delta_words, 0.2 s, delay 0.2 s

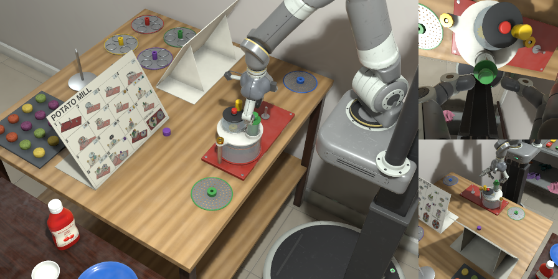R 149 1161 1243, 3 100 6, 39 -7 92, 40, tips 0 -33 158, 30 122 160, 0 30 160, -30 122 160. Camera 1373, 0 72 69, 100 0 0

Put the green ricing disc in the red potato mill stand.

R up 4 tipaway 0 open 1t500501500i500504496m500500500r500504497
